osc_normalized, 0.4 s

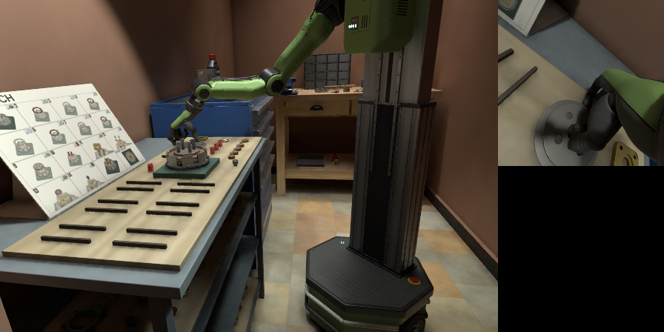R 607 -399 835, -11 6 -99, 73 -67 -12, 21, tips 17 22 106, 17 71 108, 6 44 70, -10 40 62. Base. Camera 1045 711 1121, -52 -80 -31, -83 56 -5

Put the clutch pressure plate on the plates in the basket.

[-0.010, -0.010, 0.406, -0.001, -0.001, -0.112, 0.87, -0.003, 0.013, 0.001, 0.006, -0.017, -0.006, 0.000, 0.000, -0.010, 0.000, 0.006, -0.006, 0.000, 0.000, 0.000]
